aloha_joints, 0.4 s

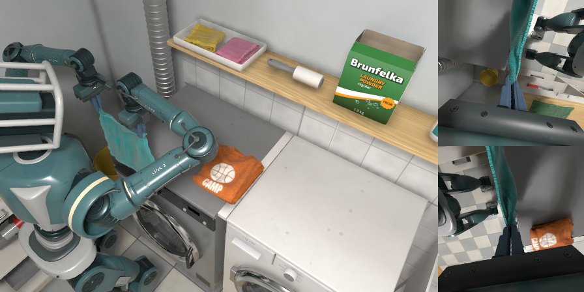R joints 111 27 -83 113 -66 97 -4, 341 -55 1141, 0 0 -100, 100 5 0, 4. L joints 112 49 -83 123 -65 101 -12, 334 170 1138, 0 1 -100, -100 -2 0, 4. Torso joints 424. Base. Camera -147 -763 1998, 53 40 -75, 61 -79 1
[1.946, 0.856, -1.455, 2.150, -1.142, 1.769, -0.203, 0.03, 1.940, 0.467, -1.456, 1.971, -1.159, 1.697, -0.068, 0.04, 0.424, 0.000, 0.000, 0.000]

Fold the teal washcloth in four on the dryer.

[1.865, 0.887, -1.510, 2.243, -1.243, 1.692, -0.175, 0.03, 1.867, 0.481, -1.512, 2.057, -1.249, 1.631, -0.027, 0.04, 0.425, 0.000, 0.000, 0.000]
